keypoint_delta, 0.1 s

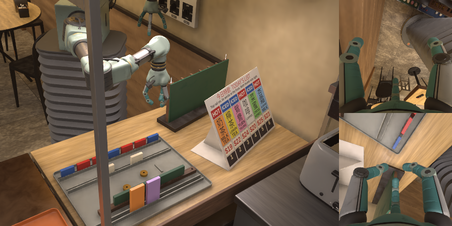R -8 783 1303, 3 100 -3, -62 4 78, 37, tips 0 -27 147, 23 13 146, -23 13 146. L -64 686 1900, 0 100 0, -9 0 -100, 142, tips 0 82 147, 71 -41 147, -71 -41 147. Base. Camera 974, 3 54 84, 100 -5 0

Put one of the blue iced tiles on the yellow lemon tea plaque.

R487563468495502500492499509t500500500i500500500m500500500 L500500500 B500500500
